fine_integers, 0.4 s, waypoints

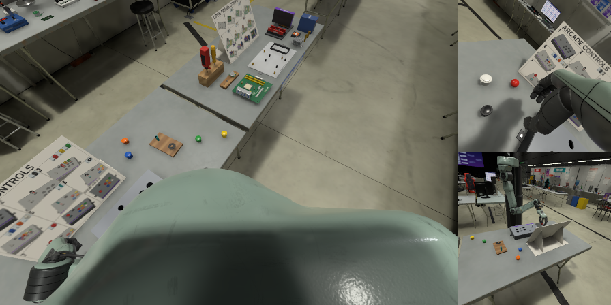R 203 500 906, 1 0 -100, 61 79 0, 47, tips 20 23 149, 30 89 150, 8 89 150, -13 48 80. Base. Camera 91 -19 1616, 44 -14 -89, -30 -95 0
20349,50035,90567,10108,29644,-25,4663,1953,2335,14878,3047,8883,14963,826,8933,14974,-1343,4828,7985,0,0,0

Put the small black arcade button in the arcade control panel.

11323,53360,87497,9039,30082,-56,4692,1965,2305,14881,3122,8959,15012,823,8892,14988,-1344,4899,7947,-1,0,1
